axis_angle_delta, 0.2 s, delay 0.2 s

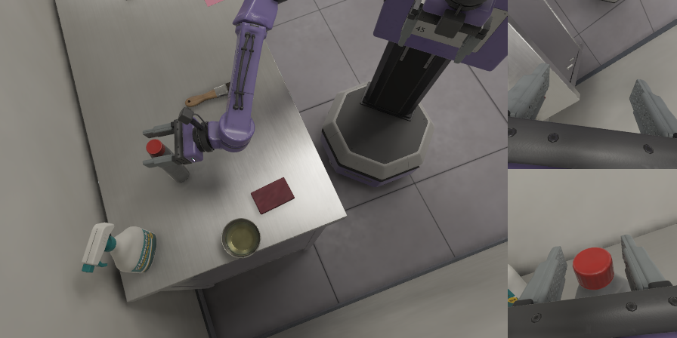R 712 -532 168, 49 -85 -18, -87 -50 0, 64. L 356 -45 340, 0 0 -100, 0 100 0, 94. Camera 860 -130 927, -25 -20 -95, -41 91 -8

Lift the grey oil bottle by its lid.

right position: -0.1 0.2 -0.7; rotation: -0.21 0.97 -0.08 0.1
left position: 0.0 0.0 0.0
